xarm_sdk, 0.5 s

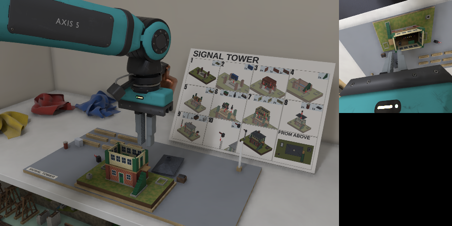R 561 -235 127, 0 0 -100, 15 99 0, 12. Camera -62 -475 450, 89 27 -36, 29 -96 2
arm.set_servo_cartesian([561.0, -235.2, 126.9, 180.0, 0.1, 171.6])
arm.set_gripper_position(91)

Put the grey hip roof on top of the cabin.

arm.set_servo_cartesian([657.9, -262.9, 71.9, 179.9, -0.2, 177.8])
